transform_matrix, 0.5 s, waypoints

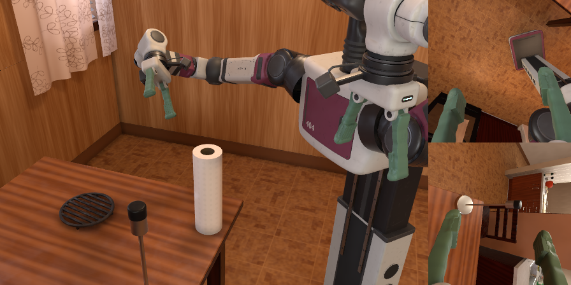R 420 -277 1203, 21 84 -50, 54 33 78, 100. L 271 286 1325, 0 0 -100, 0 -100 0, 100. Camera 703 684 1652, -36 -79 -49, -91 41 -1
right matrix: -0.819 0.535 0.207 0.420 0.427 0.327 0.843 -0.277 0.383 0.779 -0.497 1.203; gripper: 0.100
left matrix: 1.000 0.000 0.001 0.271 0.000 -1.000 0.001 0.286 0.001 -0.001 -1.000 1.325; gripper: 0.100

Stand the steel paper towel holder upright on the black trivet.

right matrix: -0.453 0.866 0.212 0.538 0.381 -0.027 0.924 -0.184 0.806 0.499 -0.318 1.135
left matrix: 1.000 0.000 0.000 0.271 0.000 -1.000 0.000 0.287 0.000 0.000 -1.000 1.325
